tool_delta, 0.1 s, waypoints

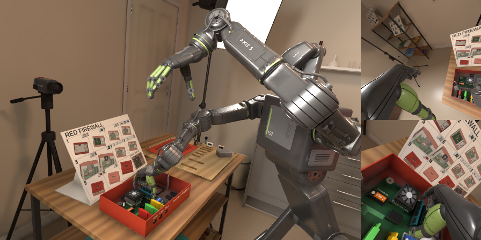R -92 525 800, 1 100 4, -85 -1 52, 51, tips 15 1 124, 15 91 125, 6 44 73, -10 41 64, -21 39 59. L -14 90 615, 0 100 0, 97 0 23, 96, tips 15 12 123, 21 -106 124, 4 -106 125, -13 -107 122, -28 -104 102. Base. Camera 568, 3 25 97, 99 -11 0

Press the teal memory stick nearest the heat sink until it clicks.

R500500500500500500501t500500500i500502500m500500501r500500502l500500501 L500500500500500500500 B500500500
